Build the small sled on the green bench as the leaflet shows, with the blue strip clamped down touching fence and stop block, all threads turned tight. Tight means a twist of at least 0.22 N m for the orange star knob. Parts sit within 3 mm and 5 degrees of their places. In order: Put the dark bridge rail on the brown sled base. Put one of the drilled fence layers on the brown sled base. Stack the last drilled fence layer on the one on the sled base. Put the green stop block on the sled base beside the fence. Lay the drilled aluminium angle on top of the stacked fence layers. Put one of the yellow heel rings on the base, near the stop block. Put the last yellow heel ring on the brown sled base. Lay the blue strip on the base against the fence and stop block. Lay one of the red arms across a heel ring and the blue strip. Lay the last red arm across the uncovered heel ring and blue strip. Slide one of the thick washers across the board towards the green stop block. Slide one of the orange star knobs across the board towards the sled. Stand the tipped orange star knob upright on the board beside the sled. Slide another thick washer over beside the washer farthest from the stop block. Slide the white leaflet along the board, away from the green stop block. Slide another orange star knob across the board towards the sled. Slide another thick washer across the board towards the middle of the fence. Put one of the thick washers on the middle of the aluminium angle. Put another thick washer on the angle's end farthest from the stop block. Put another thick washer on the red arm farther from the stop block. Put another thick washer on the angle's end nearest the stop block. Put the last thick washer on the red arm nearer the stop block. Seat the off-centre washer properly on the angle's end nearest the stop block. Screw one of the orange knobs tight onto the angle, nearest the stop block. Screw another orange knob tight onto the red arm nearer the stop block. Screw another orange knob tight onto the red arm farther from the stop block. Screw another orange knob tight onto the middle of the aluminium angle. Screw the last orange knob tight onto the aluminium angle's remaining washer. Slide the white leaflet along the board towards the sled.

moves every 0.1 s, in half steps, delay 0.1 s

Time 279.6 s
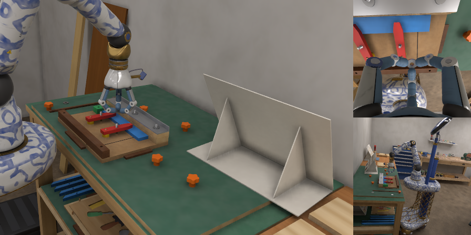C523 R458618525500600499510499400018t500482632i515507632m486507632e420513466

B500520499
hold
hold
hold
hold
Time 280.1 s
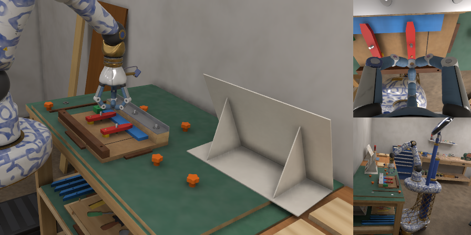C523 R455618530500600499509499400018t500482632i515507632m486507632e414513473

Rt500504498m505496496
hold
hold
hold
R498526501
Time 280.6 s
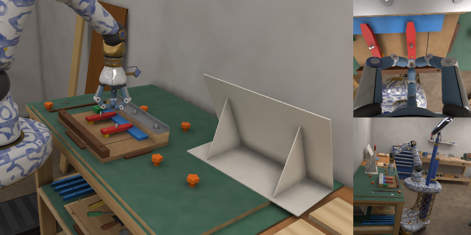C523 R455618530500600499509499400018t500482633i515507632m486507632e414513473

R497550503
R498554505
R497544503
R498526501
hold
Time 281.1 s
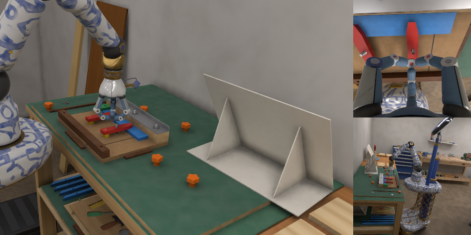C523 R454629531499600499509499400018t500482633i515507632m486506632e421517475

hold
hold
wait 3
R502500499
R506502500
R510506503503500501500t500505497m505497497
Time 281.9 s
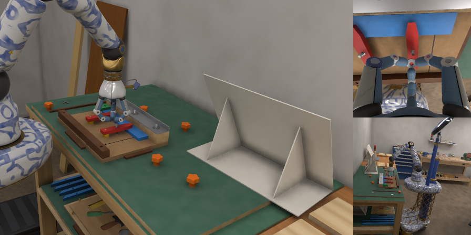C523 R454630531500600499509499400018t500482633i515507632m486506632e422517475

R510506503
R510504503503500501500
R510504503
R509506501503500501500
R507508502
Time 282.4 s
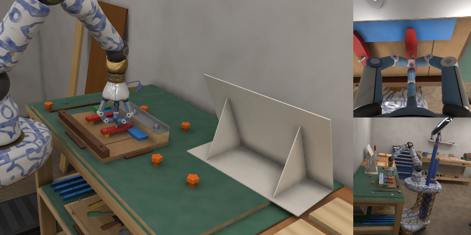C523 R457631531499600501509501400018t500482633i515507632m486506632e425519474

R505508502
R503508501
R500510500
R498510501
R500510500
